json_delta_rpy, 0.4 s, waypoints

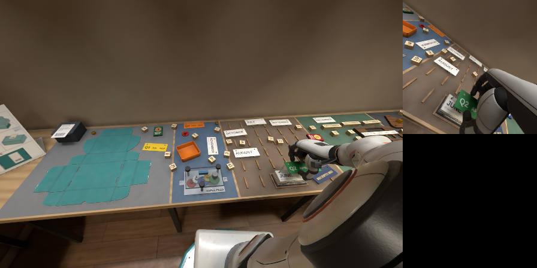R 409 -244 872, 1 -2 -100, 100 9 1, 28, tips 22 32 158, 23 101 159, 9 62 97, -14 58 86, -31 57 78. Base. Camera 22 158 1433, 72 2 -69, 3 -100 0

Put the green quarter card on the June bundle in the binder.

{"arm": {"position": {"x": -2.7, "y": 10.7, "z": -0.4}, "rotation": {"roll": 0.5, "pitch": 0.0, "yaw": 0.0}, "grip": 0.18, "thumb": {"thumb_x": 0.1, "thumb_y": 2.6, "thumb_z": -0.6}, "index": {"index_x": -0.2, "index_y": -2.7, "index_z": -0.8}, "middle": {"middle_x": 0.0, "middle_y": 0.0, "middle_z": -0.5}, "ring": {"ring_x": -0.2, "ring_y": -0.5, "ring_z": -0.2}, "little": {"little_x": 0.4, "little_y": 0.0, "little_z": 0.1}}}
